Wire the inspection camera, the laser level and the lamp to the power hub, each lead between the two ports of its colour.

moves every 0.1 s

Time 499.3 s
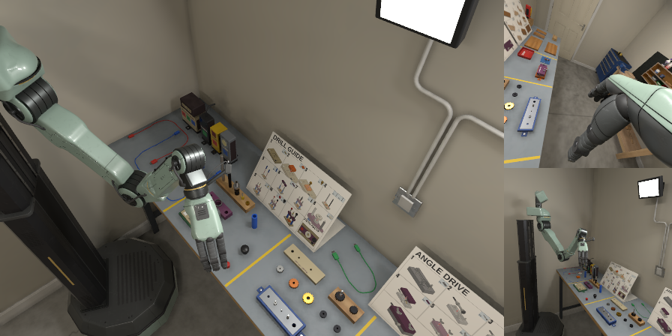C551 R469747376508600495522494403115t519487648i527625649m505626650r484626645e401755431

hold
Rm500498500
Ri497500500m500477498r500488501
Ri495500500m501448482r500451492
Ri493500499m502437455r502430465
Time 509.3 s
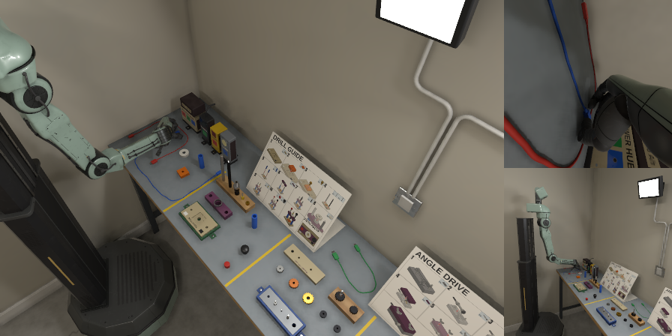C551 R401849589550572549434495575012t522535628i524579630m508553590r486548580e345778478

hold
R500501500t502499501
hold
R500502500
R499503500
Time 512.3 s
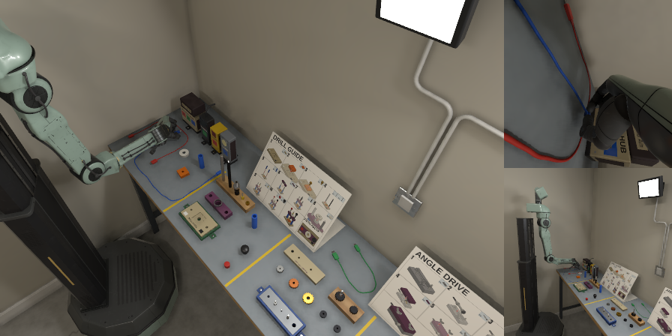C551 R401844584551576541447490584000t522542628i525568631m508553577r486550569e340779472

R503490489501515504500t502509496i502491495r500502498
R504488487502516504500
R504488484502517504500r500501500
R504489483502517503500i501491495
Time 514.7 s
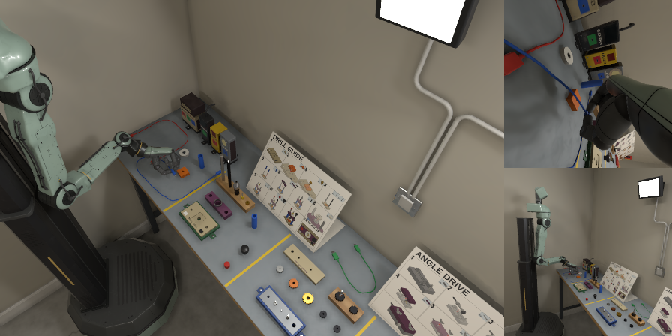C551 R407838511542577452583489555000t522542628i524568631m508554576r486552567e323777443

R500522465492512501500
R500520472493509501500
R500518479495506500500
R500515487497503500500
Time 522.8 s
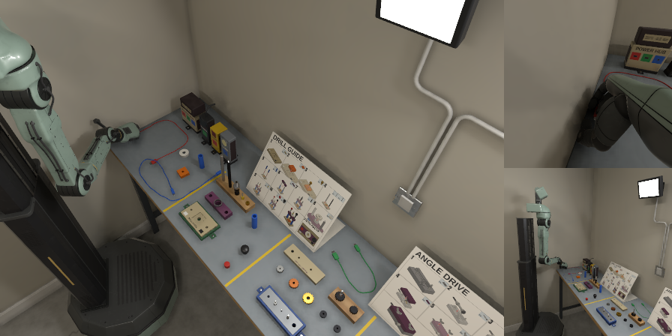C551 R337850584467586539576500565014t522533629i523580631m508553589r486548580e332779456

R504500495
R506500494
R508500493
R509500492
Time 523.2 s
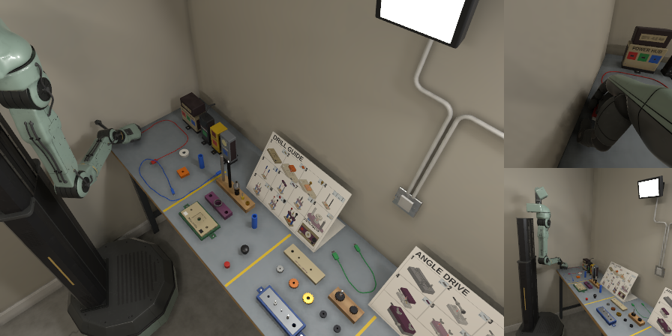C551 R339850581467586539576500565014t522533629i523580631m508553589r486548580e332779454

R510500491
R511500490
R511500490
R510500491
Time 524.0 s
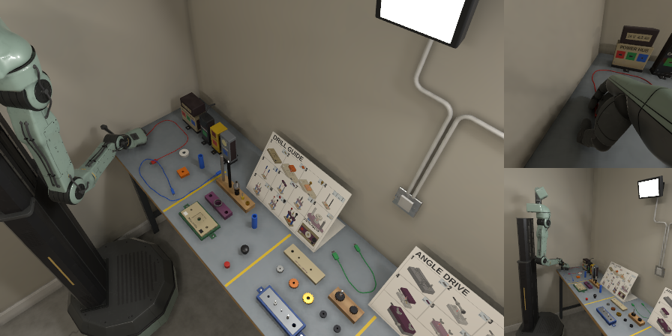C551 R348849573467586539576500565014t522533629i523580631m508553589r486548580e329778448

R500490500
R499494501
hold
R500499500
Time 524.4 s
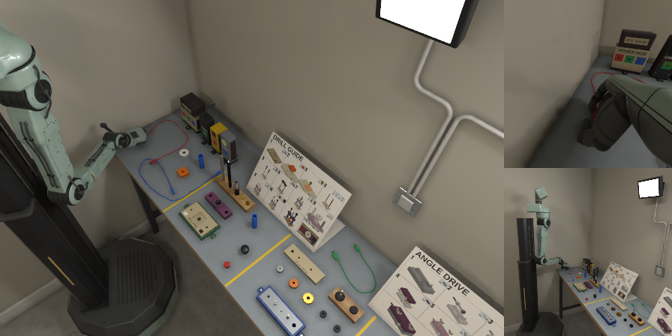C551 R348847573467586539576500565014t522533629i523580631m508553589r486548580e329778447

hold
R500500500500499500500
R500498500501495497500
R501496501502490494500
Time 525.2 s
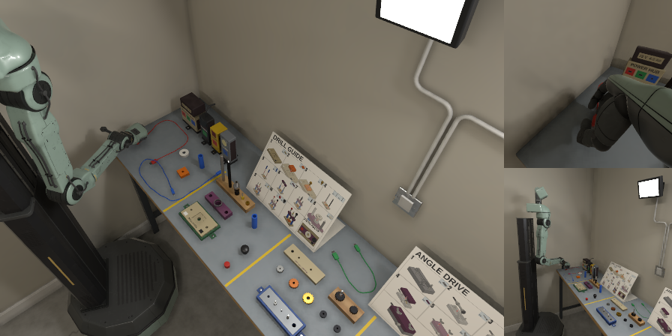C551 R349844574470589535557488581014t522533629i523580631m508553589r486548580e328778448

R504498503503485491500
R504498503503484492500
R505498503502483492500
R505499503502483491500
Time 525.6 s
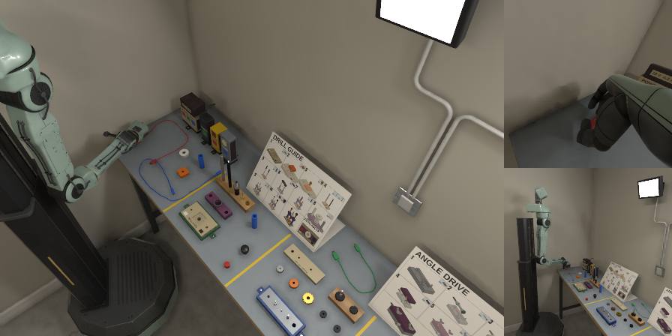C551 R351844575474591531533478592014t522533629i523580631m508553589r486548580e328779452

R505499504501481491500
R507499505500478490500
R508499506498475490500
R508499507496474491500
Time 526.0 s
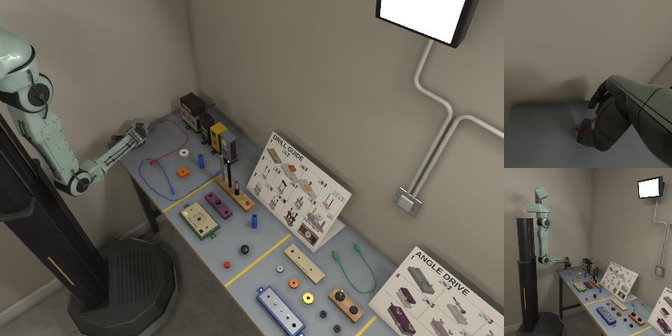C551 R354843577479595524498476597014t522533629i523580631m508553589r486548580e332780461

R508498508494473493500
R508499508493473494500
R507499508491474495500
R507499508490474497500
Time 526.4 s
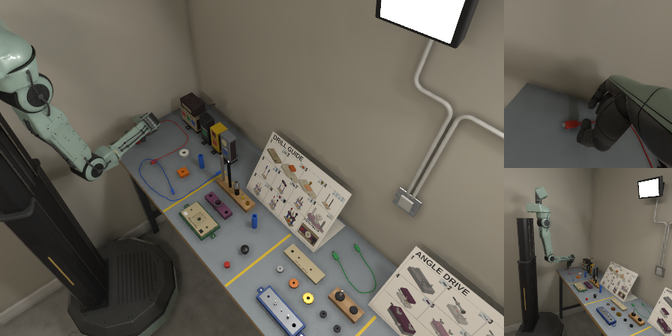C551 R357843579482598506458487590014t522533629i523580631m508553589r486548580e342778478

R506499507490476499500
R505499506491479500500
R504499505492482500500
R503499504494485500500
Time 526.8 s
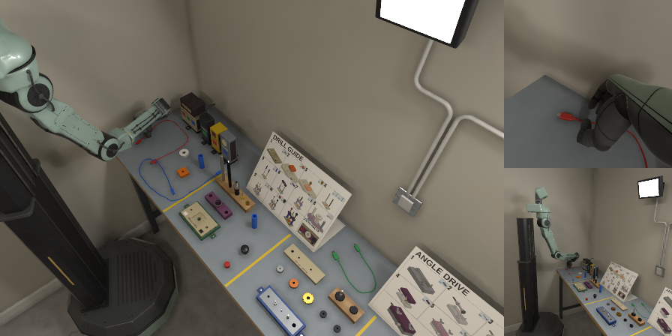C551 R360843581483598488431497572014t522533629i523580631m508553589r486548580e352772497

R501500502495489501500
R501500501497492501500
R501500501498495500500
hold
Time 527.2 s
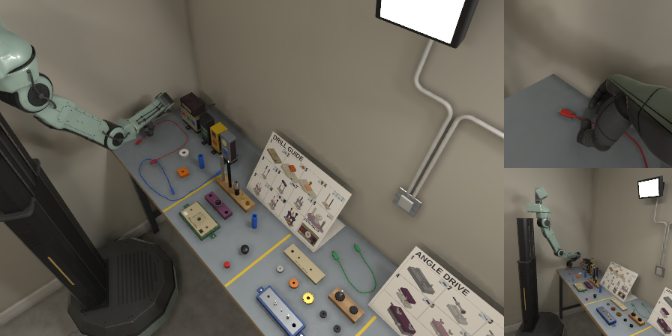C551 R360843582485597481422500562014t522533629i523580631m508553589r486548580e356767505

R500501500
hold
hold
hold
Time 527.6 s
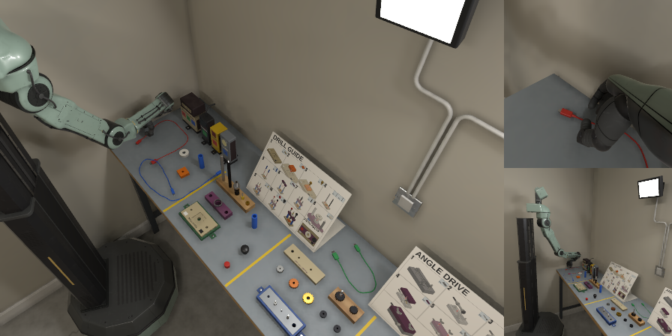C551 R360843582485597481422500562014t522533629i523580631m508553589r486548580e356767505

R496501494500498500500
R491502488501496500500
R489504485501495500500
R490506485500496500500
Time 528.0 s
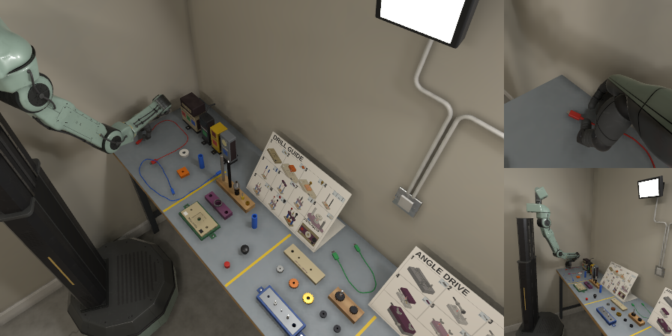C551 R357845577486597481418500558014t522533629i523580631m508553589r486548580e354769502

R493509489499497500500
R496512494
R499512499500499500500
R500510500
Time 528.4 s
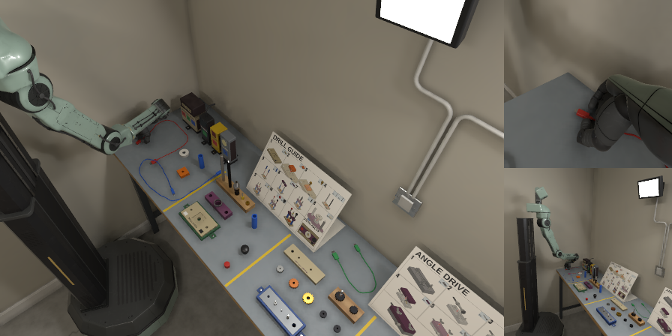C551 R355850575487597480417500555014t522533629i523580631m508553589r486548580e353770501

R500506500
R500503500
R500502500
hold
R500501500
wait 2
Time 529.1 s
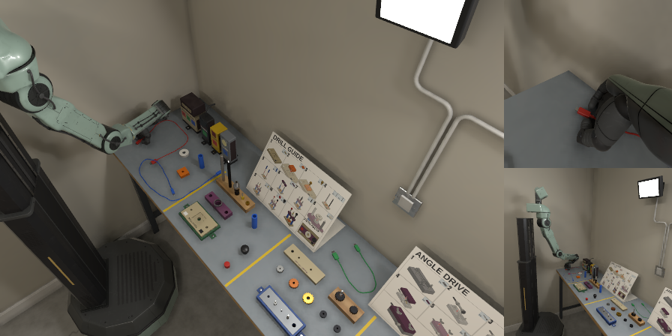C551 R355851575487597480417500556014t523533629i523580630m508553589r486548580e353770501

Rt500503500i501496500
Rt500504500i501495500
Ri501495500
Rt499503500i500495500
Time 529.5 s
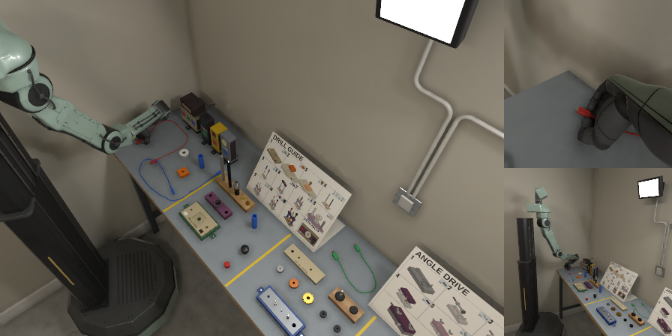C551 R355851575487597480417500556008t523536628i524574631m508553589r486548580e353770501

Ri500495500
Rt499502500i500495500
Rt500502500i501495500
Rt500503500i501495500
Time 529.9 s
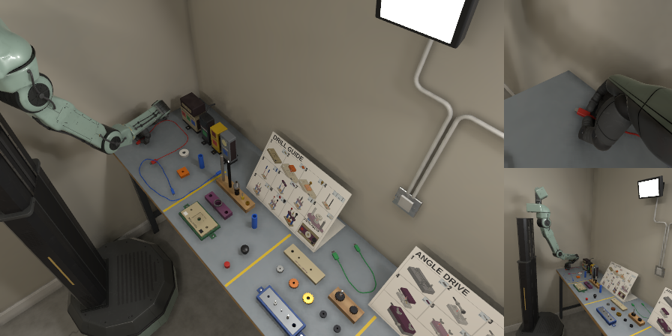C551 R355851575487597480417500556003t522539628i525569631m508553589r486548580e353770501

Rt500501499i500497498
Rt501509495i502491494m500500497r500500497
Rt502516492i503485490m500500496r500500496
Rt502516492
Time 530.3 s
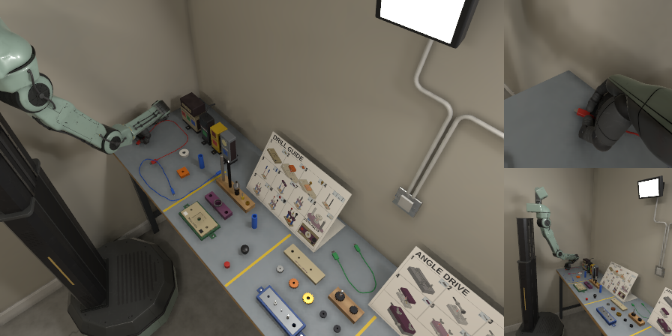C551 R355851575487597480417500556001t523540627i526568630m508553586r486548576e353770501

Rt501513495i501487493m500500496r500500497
Rt501509497i500490495m500500496r500500497
Rt501508497i501491496m500500496r500500497
Rm500500496r500501497
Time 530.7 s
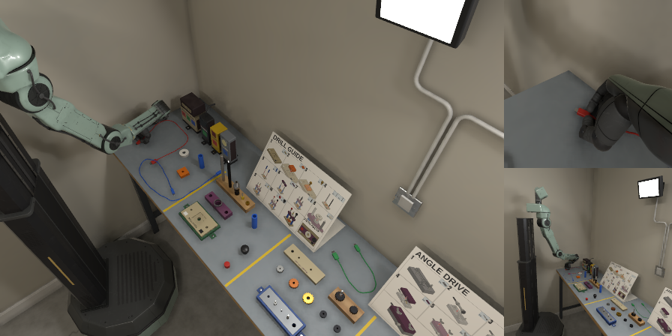C551 R355851575487597480417500556001t522540628i524568631m508553581r487549573e353770501

Rm500500496r500501497
R501498500500501500500t502511495i503488493m500500497r500501497
R501493499500502500500t502513494i503486492m500501497r500501497
R502486499500503500500t501509496i501490494m500501497r500501497
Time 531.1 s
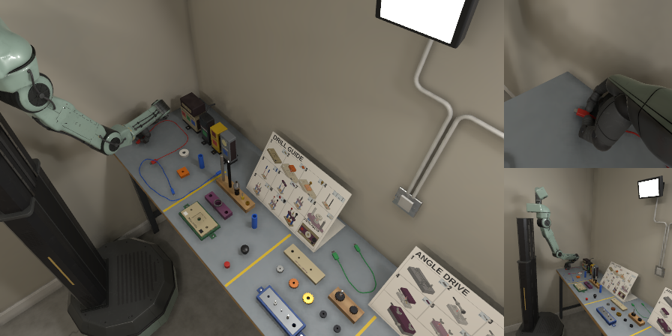C551 R356849574486597480418500557001t523540628i527567631m508554577r486550569e353770500

R503481499500505500500t501508497i499491495r500501498
R505475499500506501500r500502499
R506471498500508501500t502511496i502490494
R507468499500510501500t502513495i502488493
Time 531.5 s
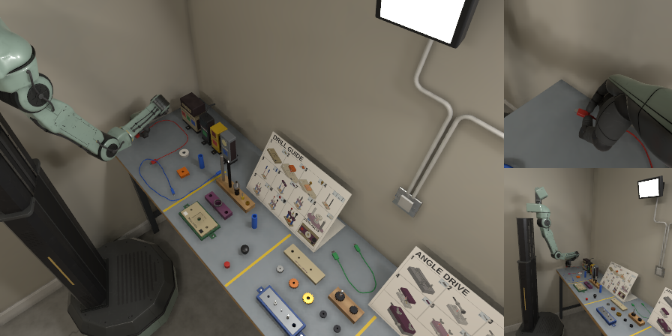C551 R358837574484597483425499566002t522540628i524568631m508554575r486552567e351772495

R508466500501512501500t502515493i503486491
R509464501502515502500t503517492i504484490
R509464500502516502500t503518491i504482489
R509465501503517502500t503519490i504481488
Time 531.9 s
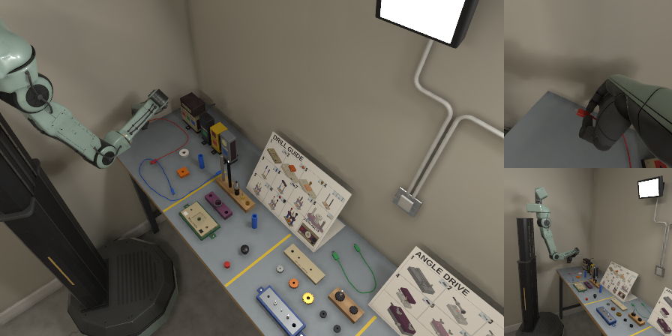C551 R362821575479597490442495581001t522540628i524568631m508554575r486552567e349775488

R509466501503518503500
R509467501503518503500
R509469502504517502500
R509470502504517502500
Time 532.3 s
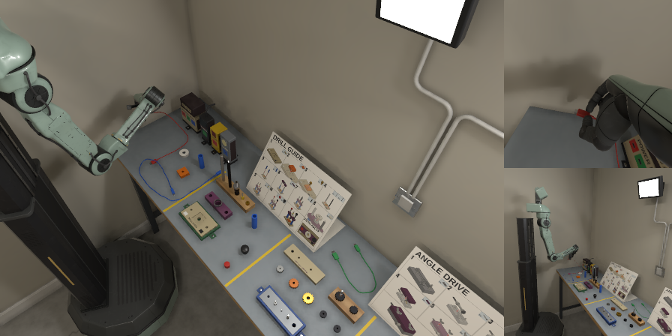C551 R365807576474597502466489593001t522540628i525567631m508554575r486552567e346777481

R509471502504518503500
R508471501504518503500
R508471501504518502500
R508471502504517502500
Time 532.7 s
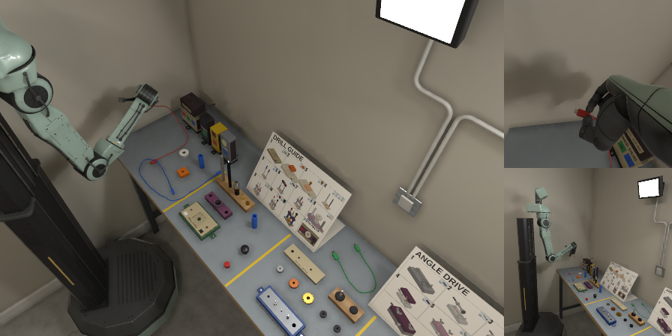C551 R369794577473595516493482598001t522540628i525567631m508554575r486552567e343778476

R508471502504517502500
R507471502504517502500
R507471502504517502500
R507469502504517502500
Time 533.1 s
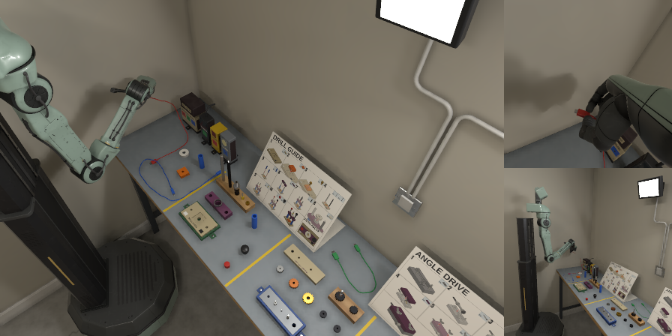C551 R373781578476593528519476595001t522540628i525567631m508554575r486552567e341779473

R507468502505517502500
R507468502505517502500
R507468502505517502500
R507467503506517502500
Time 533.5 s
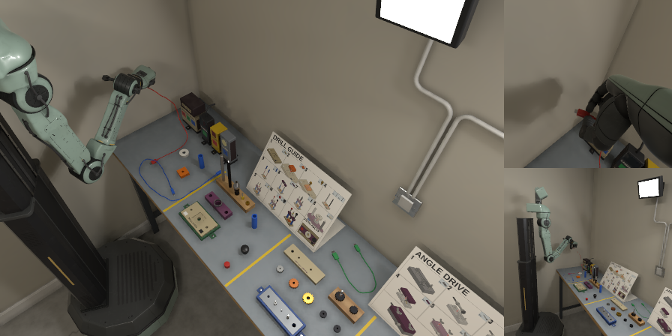C551 R376766580482589541544470585001t522540628i525567631m508554575r486552567e340779473

R506466503506517502500
R506465503506517501500
R506464504506517501500
R505464504506517501500
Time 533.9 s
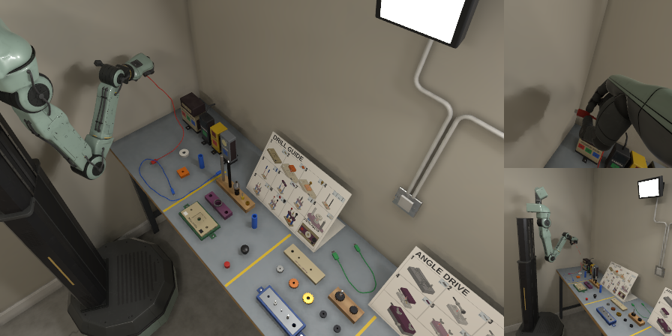C551 R379750582492585553565464567001t522540628i525567631m508554575r486552567e341778477

R505464504507517501500
R505464505507516501500
R504464505507516501500
R504463504508516501500
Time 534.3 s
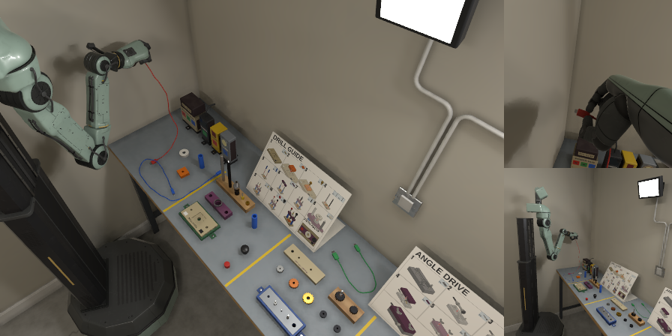C551 R382734584505578562580460544001t522540628i525567631m508554575r486552567e342776487

R504464504508516502500
R504464504508516502500
R503463504509515501500
R502463503509515501500
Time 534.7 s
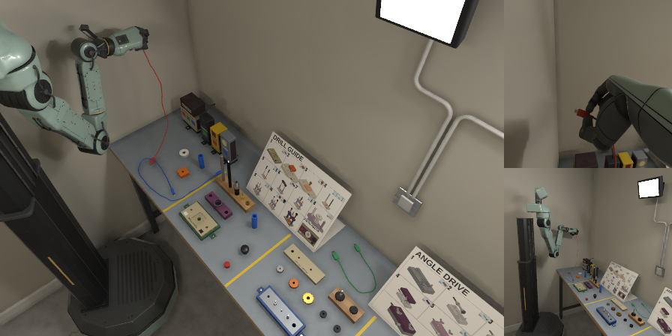C551 R384717586519569570589458518001t522540628i525567631m508554575r486552567e341772501

R502464503510515502500
R502465503511514502500
R501466502511513502500t505519490i504481487
R500468501511512502500
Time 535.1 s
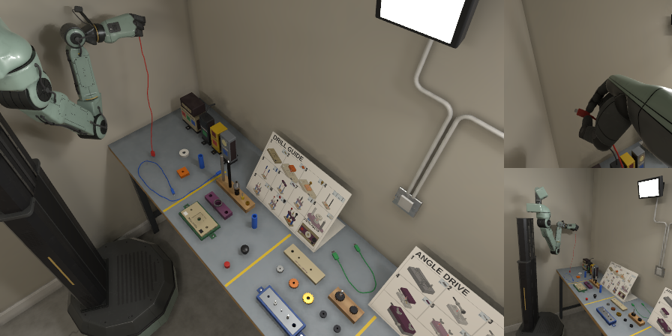C551 R385701587532558575591460492002t523540628i524567631m508554575r486552567e338765514

R500471501510510502500
R500476501509509501500
R501480501507507501500t502518491i504483489
R500485501505505501500t502519490i504483488
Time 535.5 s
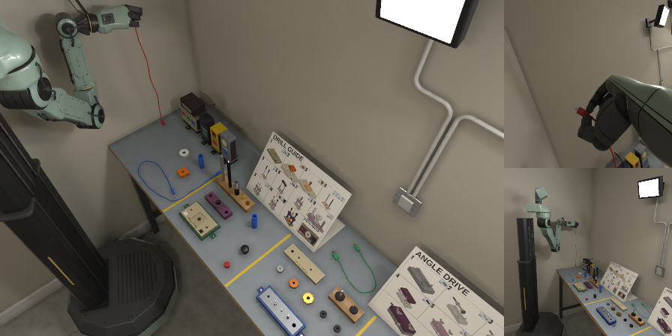C551 R386690587540549577590464476002t524540629i525567631m508554575r486552567e335760523

R500489500504504501500t501515493i503486491r500500499
R500493500503503500500t500511496i502490494m500501499
Rt500509497i501492495
Rt501509496
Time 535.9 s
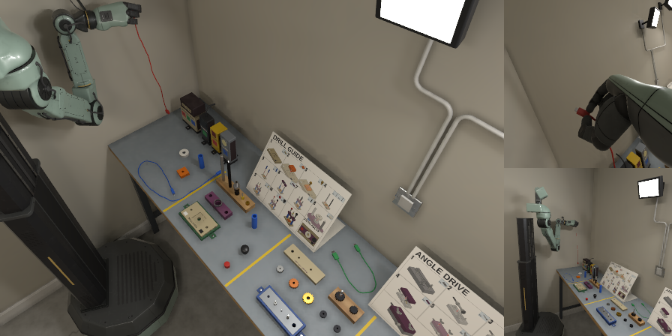C551 R386688588543547577589466471002t523540629i524567631m508555574r486552566e334758525

Rm500500501
hold
hold
hold
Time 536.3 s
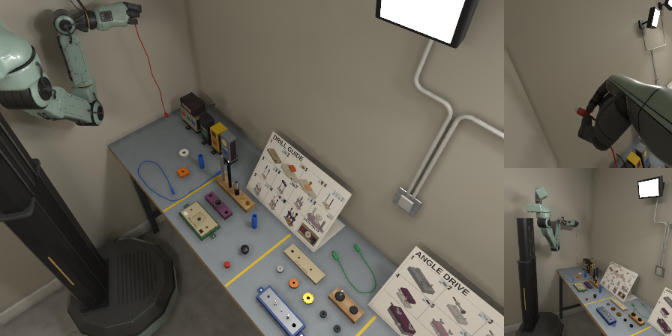C551 R386688588543547578589465471002t524540629i524568631m508555575r486552566e334758525

R500500499
hold
hold
hold
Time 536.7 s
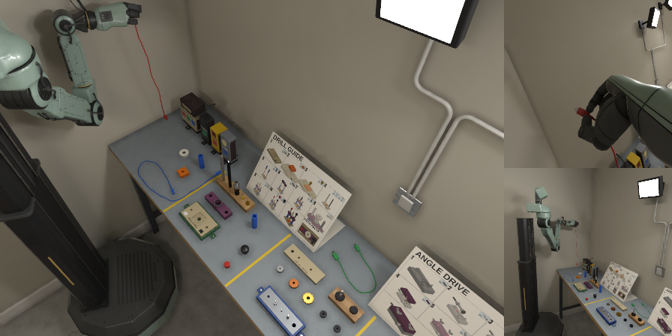C551 R386688587543547578589465471002t524540629i524568631m508555575r486552566e334758525

hold
hold
hold
hold
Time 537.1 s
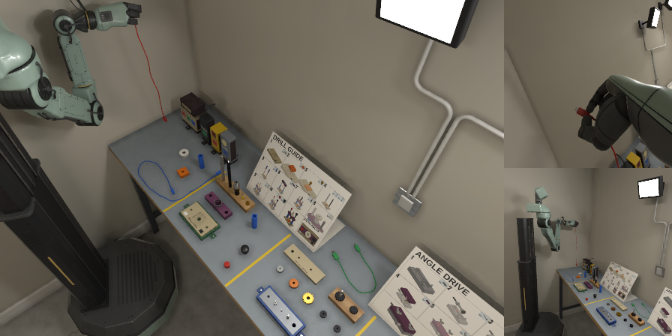C551 R386688587543547578589465471002t524540629i524568631m508555575r486552566e334758525

hold
hold
hold
hold
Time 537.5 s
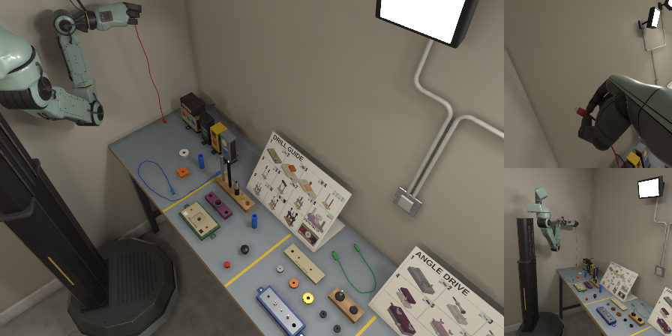C551 R386688587543547578589465471002t524540629i524568631m508555575r486552566e334758525

hold
hold
hold
hold
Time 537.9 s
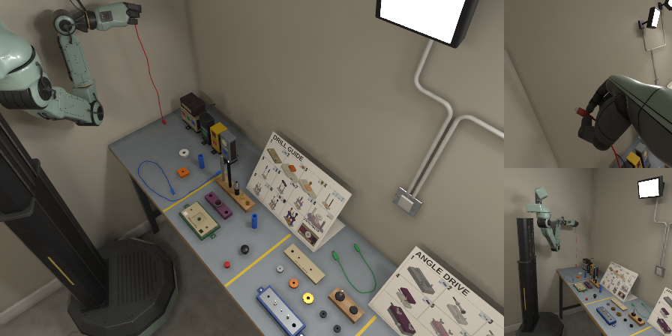C551 R386688587543547578589465471002t524540629i524568631m508555575r486552566e334758525

hold
hold
hold
hold
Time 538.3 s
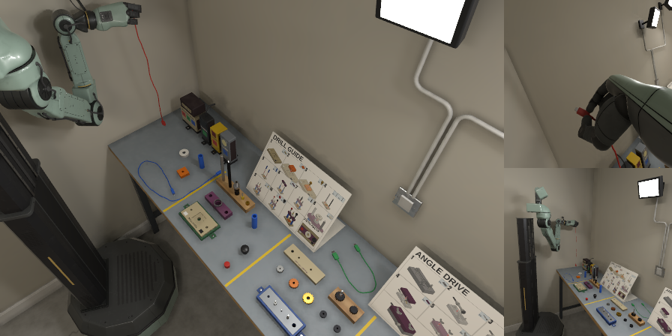C551 R386688587543547578589465471002t524540629i524568631m508555575r486552566e334758525

Rt500509496i502491495r500500501
hold
hold
hold
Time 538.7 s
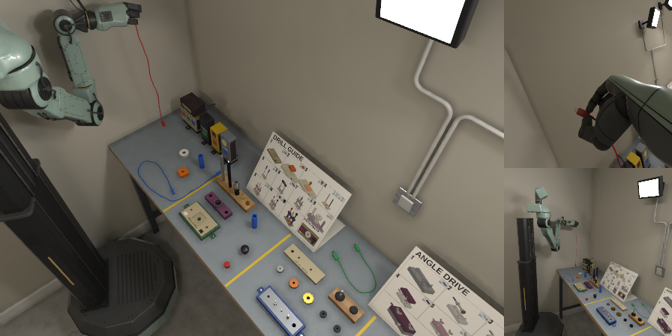C551 R386688587543547578589465471002t523540629i525568631m508555575r486552567e334758525

hold
hold
hold
hold
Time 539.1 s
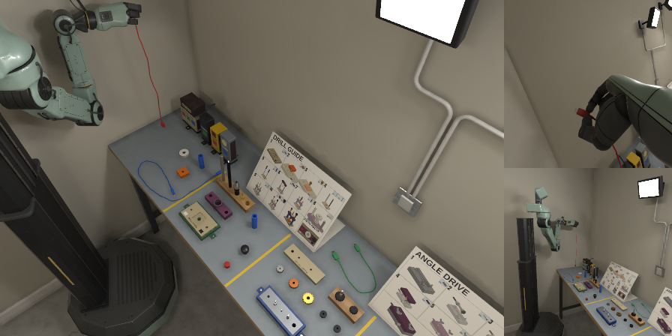C551 R386688587543547578589465471002t523540629i525568631m508555575r486552567e334758525

hold
hold
hold
hold
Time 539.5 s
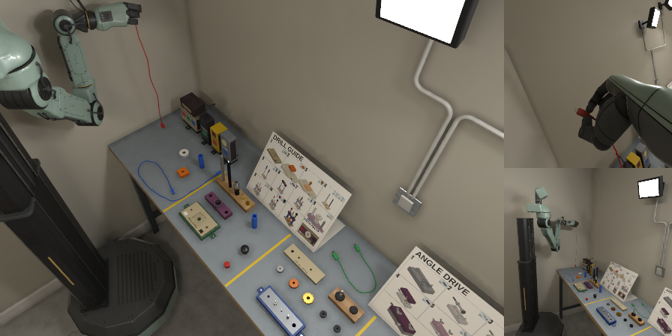C551 R386688587543547578589465471002t523540629i525568631m508555575r486552567e334758525

hold
hold
hold
hold
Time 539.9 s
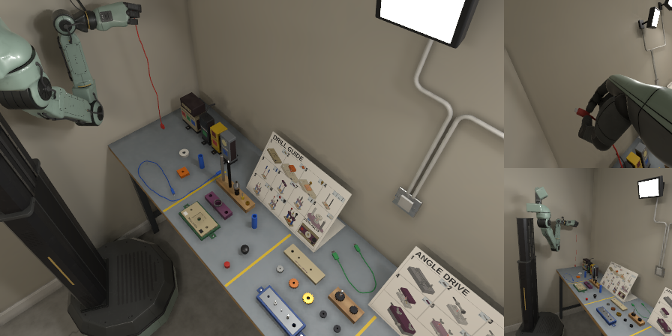C551 R386688587543547578589465471002t523540629i525568631m508555575r486552567e334758525

hold
hold
hold
hold
